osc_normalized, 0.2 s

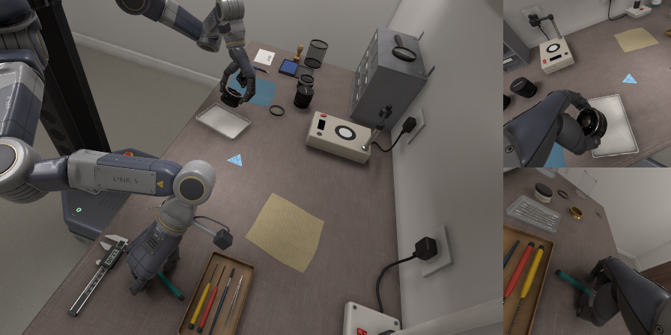R 530 -452 0, 0 0 -100, -39 -92 0, 13, tips 18 27 106, 18 68 108, 7 43 73, -10 41 64, -21 39 59. L 476 107 87, -23 -35 -91, -97 1 24, 55, tips 17 -14 125, 24 -84 125, 7 -84 125, -10 -43 55, -22 -42 51. Camera 685 -605 596, -8 65 -75, 94 30 16

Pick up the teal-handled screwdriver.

[0.037, -0.015, 0.108, 0.000, 0.000, 0.000, 0.73, 0.000, 0.000, 0.000, 0.000, 0.000, 0.000, 0.000, 0.000, 0.000, 0.000, -0.005, 0.007, 0.000, 0.000, 0.000, 0.000, 0.000, 0.000, 0.000, 0.000, 0.000, 0.16, 0.000, 0.000, 0.000, 0.000, 0.000, 0.000, 0.000, 0.000, 0.000, 0.000, 0.000, 0.000, 0.000, 0.000, 0.000]
